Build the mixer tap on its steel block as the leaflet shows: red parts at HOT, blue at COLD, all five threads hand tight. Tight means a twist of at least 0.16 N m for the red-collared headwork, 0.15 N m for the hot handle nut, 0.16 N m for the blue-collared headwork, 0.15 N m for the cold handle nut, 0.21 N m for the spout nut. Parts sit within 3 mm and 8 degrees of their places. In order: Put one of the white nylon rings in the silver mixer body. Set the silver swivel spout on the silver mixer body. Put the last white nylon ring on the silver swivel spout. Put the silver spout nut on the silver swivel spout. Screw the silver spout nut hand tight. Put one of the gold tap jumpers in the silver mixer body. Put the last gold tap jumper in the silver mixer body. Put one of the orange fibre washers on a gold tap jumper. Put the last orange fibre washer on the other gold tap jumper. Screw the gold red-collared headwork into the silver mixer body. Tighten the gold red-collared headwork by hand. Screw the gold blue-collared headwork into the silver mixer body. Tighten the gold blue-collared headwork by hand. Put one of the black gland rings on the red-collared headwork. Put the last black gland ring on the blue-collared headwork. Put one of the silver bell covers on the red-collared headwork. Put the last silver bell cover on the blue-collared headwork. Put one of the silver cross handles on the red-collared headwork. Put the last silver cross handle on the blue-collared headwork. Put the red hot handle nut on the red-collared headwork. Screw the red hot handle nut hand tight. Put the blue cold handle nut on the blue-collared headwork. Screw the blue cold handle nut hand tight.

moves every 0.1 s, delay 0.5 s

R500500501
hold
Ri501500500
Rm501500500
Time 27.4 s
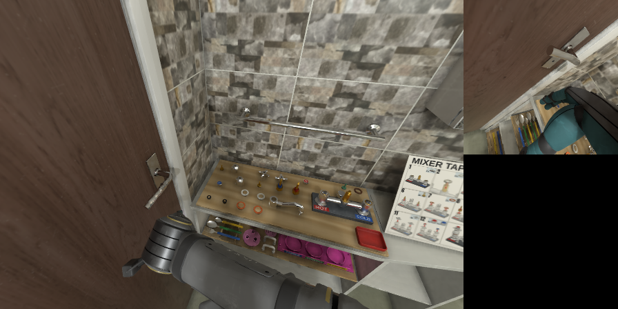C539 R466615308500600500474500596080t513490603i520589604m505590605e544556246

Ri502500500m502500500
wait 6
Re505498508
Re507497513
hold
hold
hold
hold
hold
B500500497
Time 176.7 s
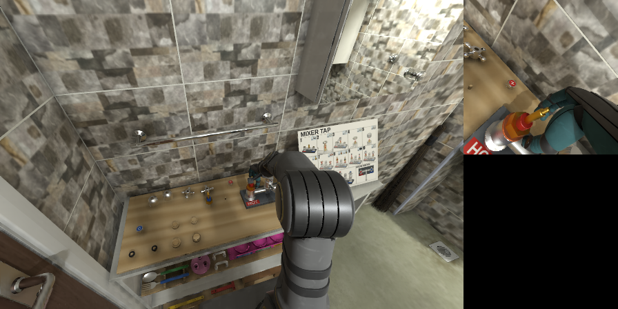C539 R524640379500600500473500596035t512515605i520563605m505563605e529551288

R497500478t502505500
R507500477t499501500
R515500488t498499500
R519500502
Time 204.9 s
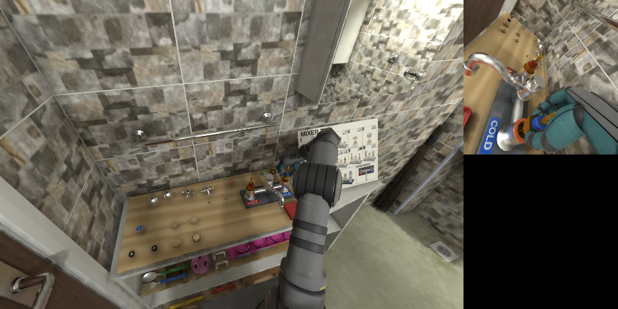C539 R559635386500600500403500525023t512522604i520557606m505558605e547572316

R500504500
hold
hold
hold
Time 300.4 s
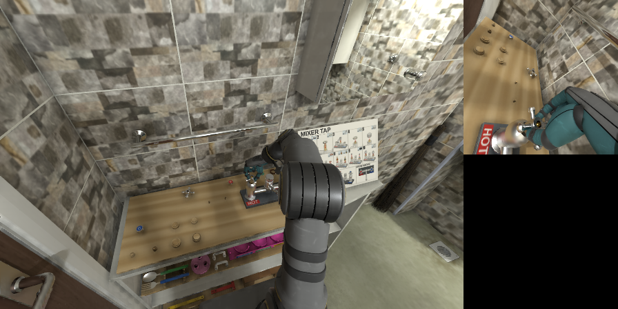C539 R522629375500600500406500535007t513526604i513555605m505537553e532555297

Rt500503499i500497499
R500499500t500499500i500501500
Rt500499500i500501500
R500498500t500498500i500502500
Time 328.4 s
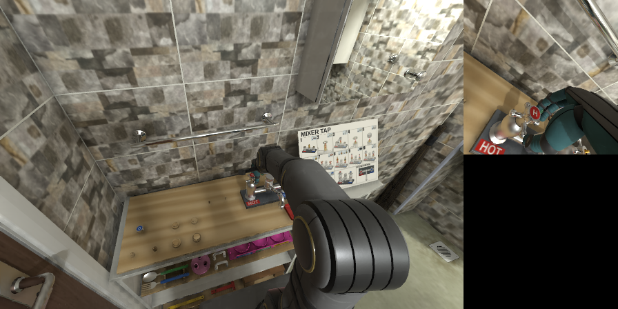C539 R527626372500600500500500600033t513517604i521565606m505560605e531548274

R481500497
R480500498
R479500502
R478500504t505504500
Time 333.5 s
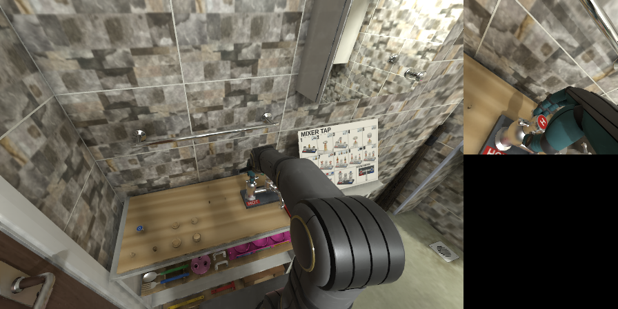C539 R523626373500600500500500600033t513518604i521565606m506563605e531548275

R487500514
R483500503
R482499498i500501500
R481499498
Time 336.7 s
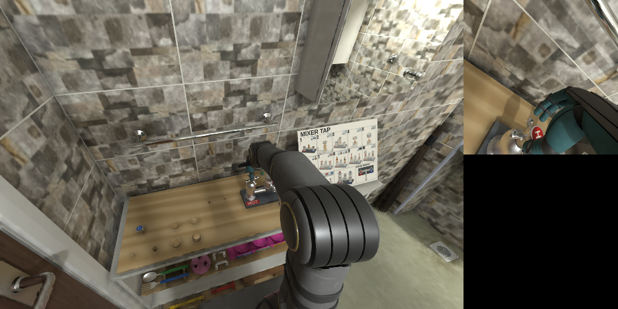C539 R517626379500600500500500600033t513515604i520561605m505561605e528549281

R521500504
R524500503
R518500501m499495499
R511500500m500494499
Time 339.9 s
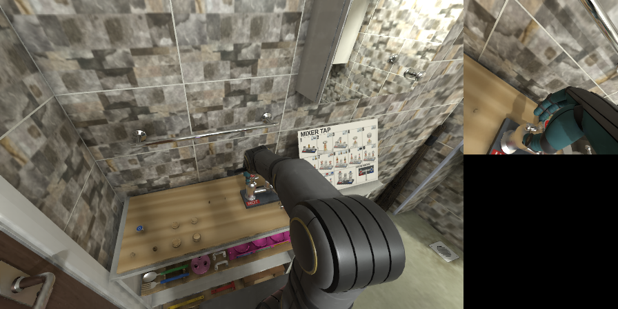C539 R518626372500600500499500600031t513518605i520561605m506564606e531548275

R510500518i499493500m500501500
R500500524i500498500
R491500520
R485500509i500501500
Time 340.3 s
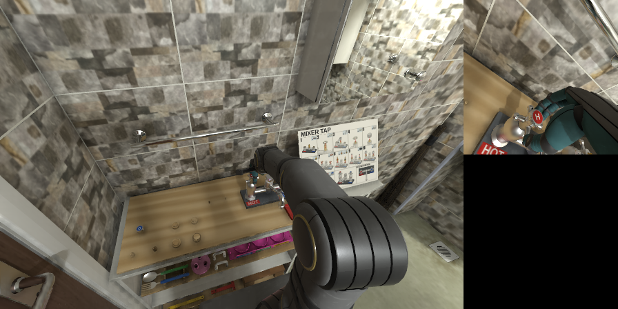C539 R525626372500600500500500600033t513518605i521567606m505561605e532548274

R482500500
R481500497
R480500499
R478500503t506501500
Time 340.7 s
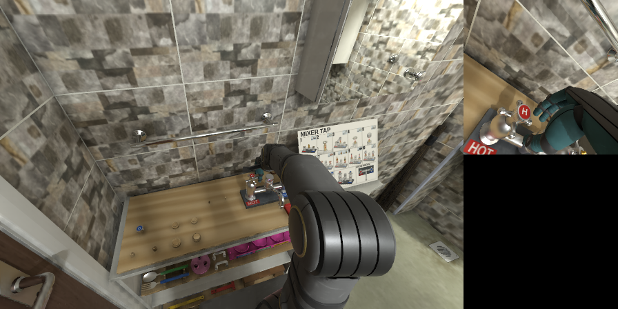C539 R528626378500600500500500600030t513518605i520560605m505561605e530549280

R478500501t508504500
R480500493t510507500
R488500483t505507500
R498500477t500502500
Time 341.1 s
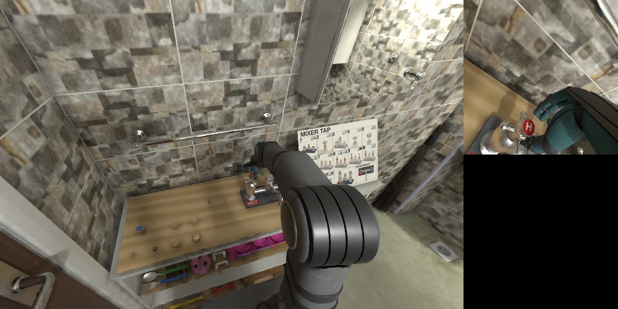C539 R523626378500600500500500600032t507516604i520561605m505561605e529549280

R507500482t498500500
R515500493
R518500504
R518500510t499499500
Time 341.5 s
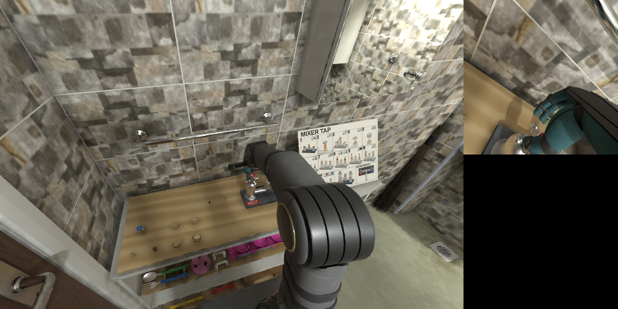C539 R516626377500600500500500600031t514517604i520561605m505561605e529549279

R516500511499494500500m499497500
R509500507499481500500m499496500
R504500504500469500500
R502500502500461500500m499500500
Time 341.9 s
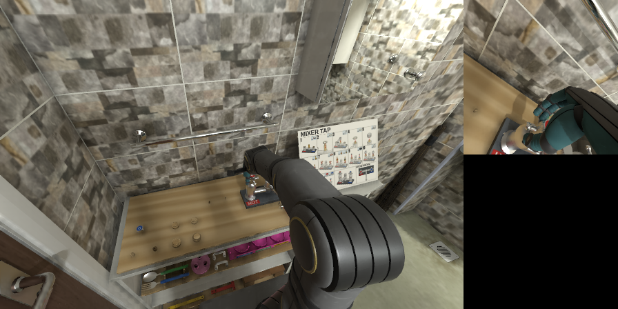C539 R517626372500600500499500600031t513518604i520561605m506563605e531548275

R501499502501451501500m500501500
R500499502501442501500
R500498503502434502500
R500498503502433502500
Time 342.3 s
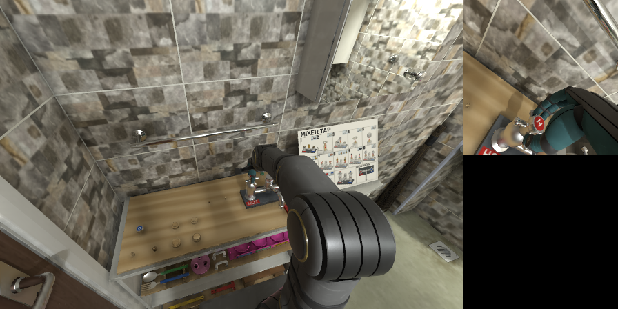C539 R522626375500600499488501599030t513518604i520561605m505561605e530549278

R500499502501449502500
R500500500500470501500
hold
hold
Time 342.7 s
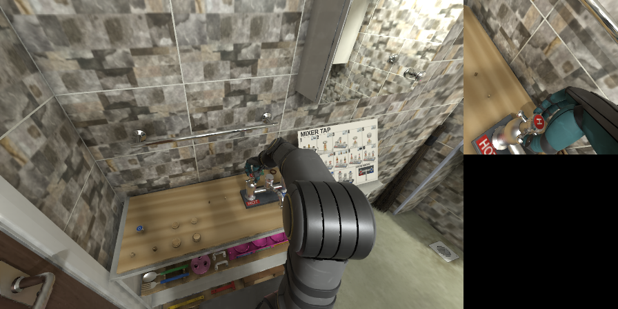C539 R522627375501600498438502578031t513518604i520561605m505561605e529551287

hold
hold
Rt500505500i500495500m500495500
hold
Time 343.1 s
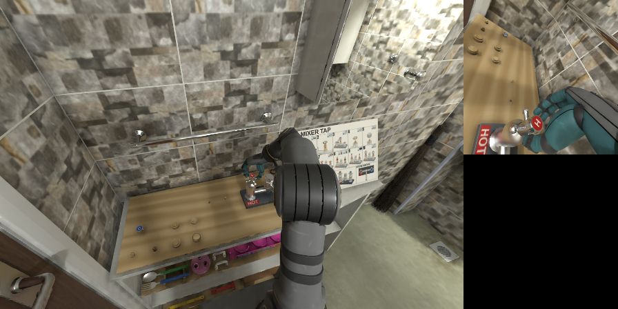C539 R522626375500600500406500535031t513518604i520561605m505561605e530555297

Rt500505500i500494500m500495500
Rt500504500i500494500m500494500
Rt500504500i500499500m500494500
Rt500504499i500497499m500498499
Rt501514496i499492498m500494497
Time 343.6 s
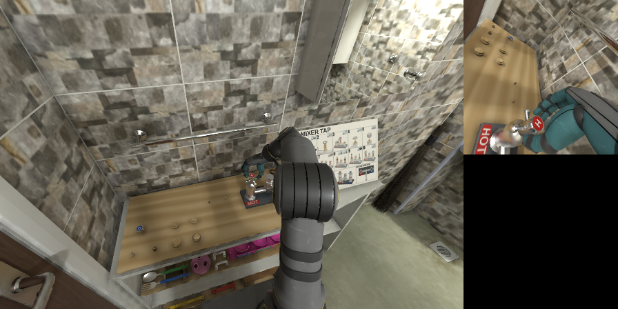C539 R522626375500600500406500534027t513520605i520559606m505559606e530555298

Rt502523492i498487496m500490495
R501500500500501500500
R500500500500504500500t503522492i498486496m499488495
R500500500500509500500t503518494i498488496m499490496
R500500500500514500500
R501500500500518500500
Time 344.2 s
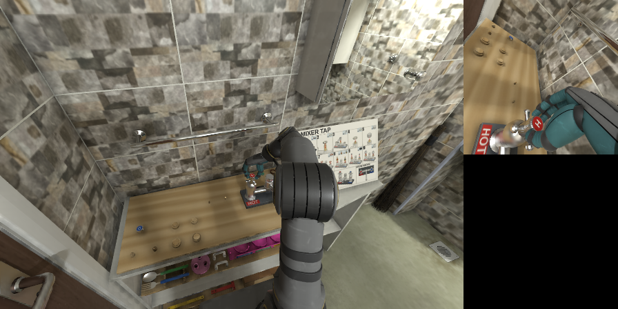C539 R522626375500600500406500534018t512525604i520555606m506555605e530555298

R501499500500521500500t505521492i498488496m500489495
R501500500500522500500t506524491i498487496m500488495
R501500500500522500500t506526489i498485495m499486494
R501499500500522500500
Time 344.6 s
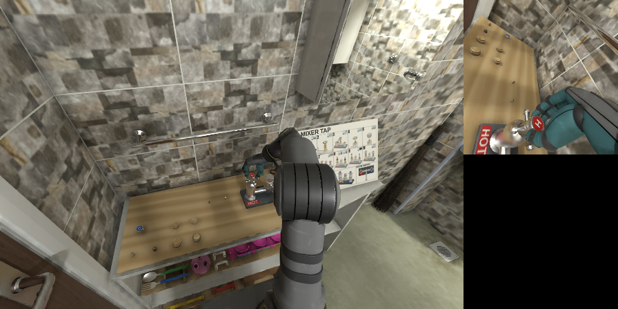C539 R522626375500600500410500544017t511524604i520554605m505555605e530554296

R501499500500522500500
R501500500500522500500t507525490
R500499500500522500500
R500499501500522500500
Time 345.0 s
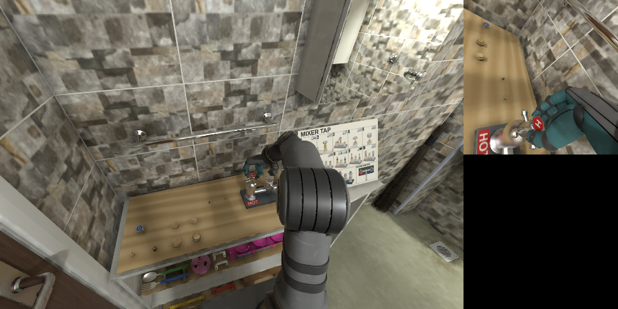C539 R522626375500600500421500562017t511525604i520554606m506555605e530552290

R500500500500522500500
R500500500500523500500t509525489
R501500501500523500500
R501500501500522500500
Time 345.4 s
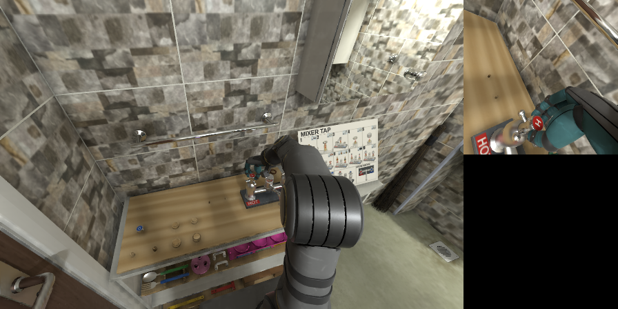C539 R522626375500600500439500579016t510525604i521554606m504554605e530550285

R501500501500522500500
R501500501500522500500
R501500501500523500500
R501500501500523500500
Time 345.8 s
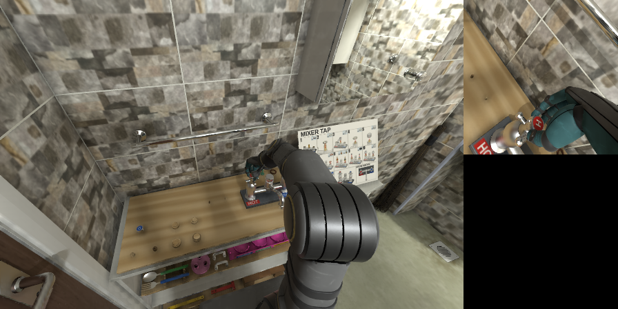C539 R522626375500600500461500592016t511525604i521554606m504554605e530549281

R501500501500523500500
R501500501500520500500
R501500501500516500500
R501499501500512500500
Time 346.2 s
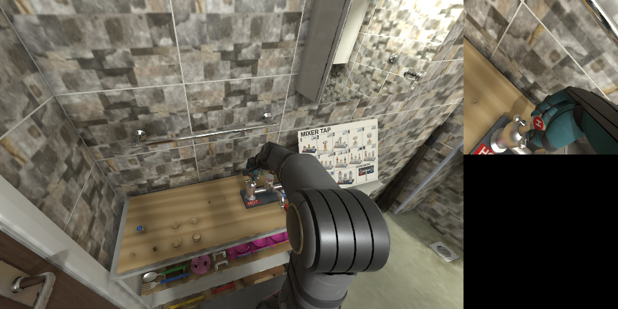C539 R522626375500600500485500599016t512525604i521554606m504554605e530549278

R501500501500510500500
R502500501500509500500t510525489i496485494
R502500501500508500500
R502500501500508500500
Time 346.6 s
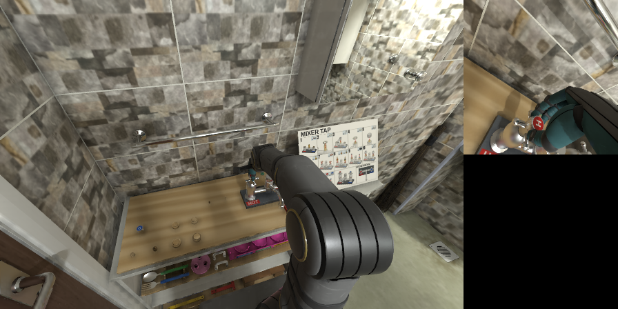C539 R522626375499600500507500600015t511525604i521553605m504554605e530549277

R502500500499508500500
R502500500499508500500
R502499500499509500500
R502499500500509500500
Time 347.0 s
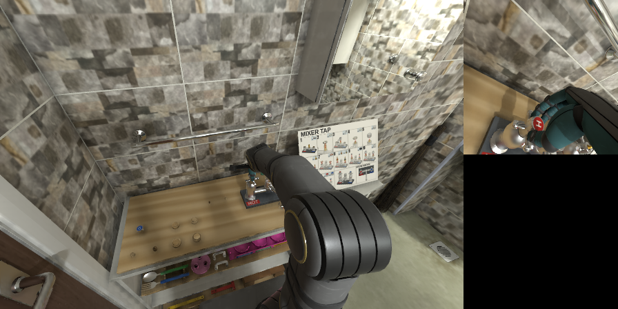C539 R522626375499600501518500598016t511525604i520553605m504554605e530549277

R502500500500509500500
R502500500500508500500
R502499500499508500500
R502499500499508499500
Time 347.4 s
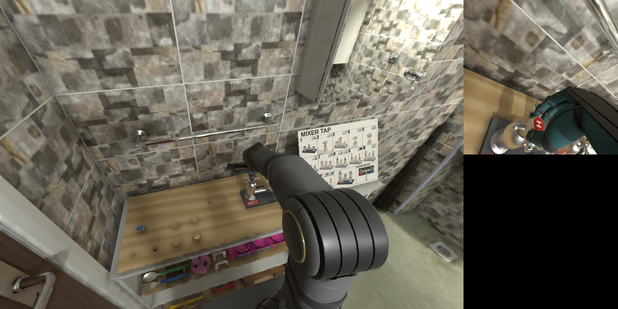C539 R522626375499600500526500597016t511525604i520553605m504554605e529549278

R502499500500509500500
R501500500500498500500t510526489
hold
hold
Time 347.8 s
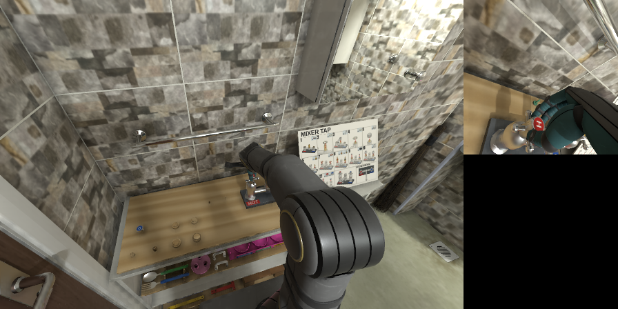C539 R522626375500600501533500595016t511525604i520553605m504554605e529549278

hold
hold
R501499500t505514496i499493498m500493498
Rt499500500i500499500m500499500
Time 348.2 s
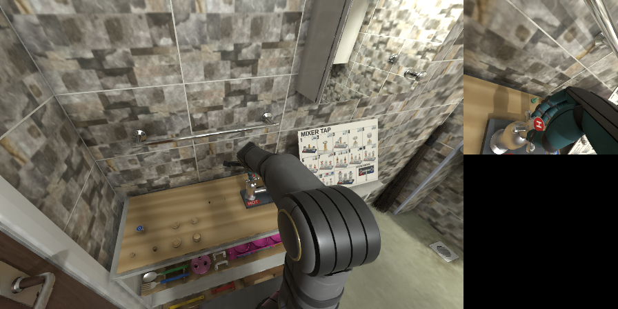C539 R522626375500600501534499594016t512525604i520553605m504554605e528549278

R501498500t500499500i500501500m500501500
R501498500t500499500i499502500m500501500
R501497500t501499500i499502500m500502500
R500496500t501498500i499502500m500502500
R500492500t501493499i500507499m500507499
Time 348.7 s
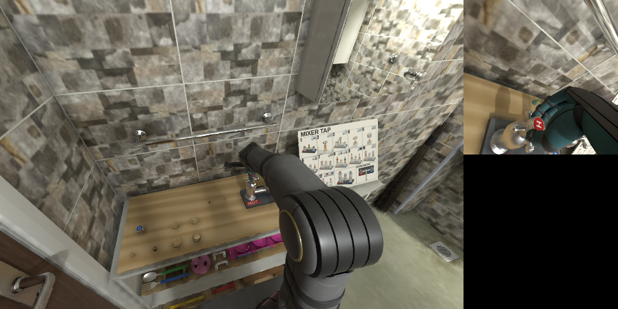C539 R522626375500600500532500595017t512524604i520553605m504554606e528549278

R497487499500499500500t501494500i500507499m501505499
R487483496500495500500
R475483492500490500500t500499500i500501500m501501500
R460489487500484500500
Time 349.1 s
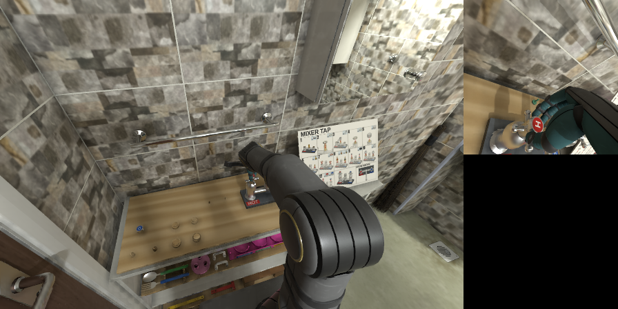C539 R522626375500600500533500594022t512522604i520556606m504557606e529549278

R449497484500480500500
R442505481500477500500
R440510480500476500500
R440515479500475501500
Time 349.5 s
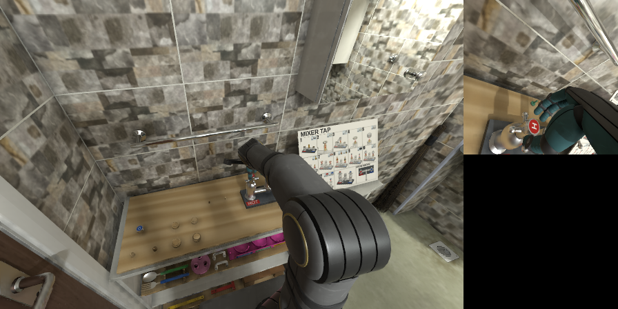C539 R519622374500600500530500595034t513516604i520563605m505562605e530548276

R439517479499475501500
R440519479499475501500
R440518480500475500500
R440519480500475500500
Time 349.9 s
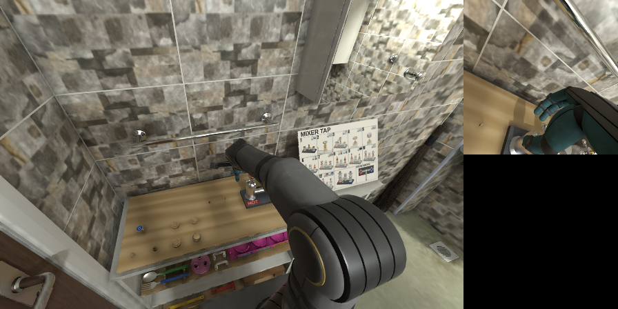C539 R503621369500600501508499600033t513516604i520562605m505562605e530548273

R440518480500475501500
R440519480500475501500
R441519479500475501500
R440519479500475501500
